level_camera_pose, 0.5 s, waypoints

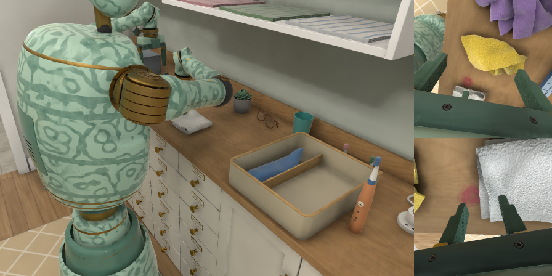R -93 543 1197, -9 99 9, 68 13 -72, 45. L -221 419 1373, 5 100 -6, 76 1 65, 100. Base. Camera 600, 2 49 87, 100 -3 0
R477636549491599509568513428045 L445605593505600494576501565100 B500500500

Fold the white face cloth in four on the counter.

R478628548490599510568514428048
